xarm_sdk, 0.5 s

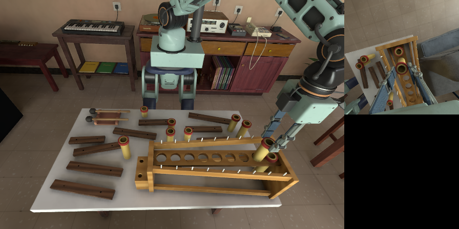R 597 288 991, 0 -1 -100, 100 1 0, 39. Base. Camera 882 -42 1376, -71 6 -71, 3 100 5
arm.set_servo_cartesian([596.7, 287.9, 990.8, 179.8, 0.5, 90.3])
arm.set_gripper_position(241)
base.move(0.0, 0.0, 0.0)

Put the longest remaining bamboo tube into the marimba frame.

arm.set_servo_cartesian([596.9, 285.9, 920.3, 179.7, 0.4, 90.3])
arm.set_gripper_position(186)
base.move(-0.1, 0.1, 0.0)
